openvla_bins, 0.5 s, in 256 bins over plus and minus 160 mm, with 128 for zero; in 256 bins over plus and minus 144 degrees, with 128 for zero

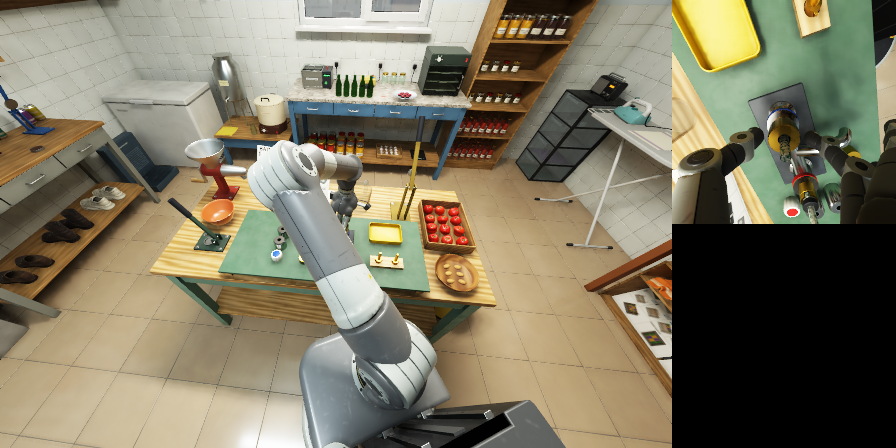R 33 1 964, -2 68 73, -46 64 -61, 54, tips 0 -40 176, 30 124 157, 0 38 178, -30 124 158. Base. Head -19 49. Camera 895, 0 -66 -75

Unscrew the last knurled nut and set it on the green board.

128 128 128 128 128 128 62 128 135 128 128 128 128 128 120 128 128 128 128 128 128 128 128 128
